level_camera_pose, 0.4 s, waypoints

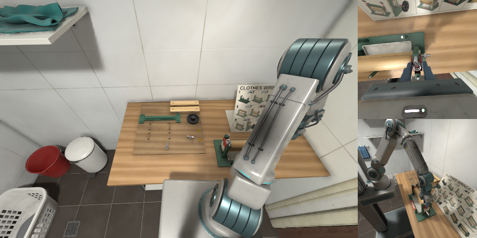R 503 640 368, -1 100 0, 100 1 1, 28. Base. Camera 1567, 0 78 62, 100 0 0
R626660342499600500600501501028 B500500500

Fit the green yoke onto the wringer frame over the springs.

R624647343499600500600501502028
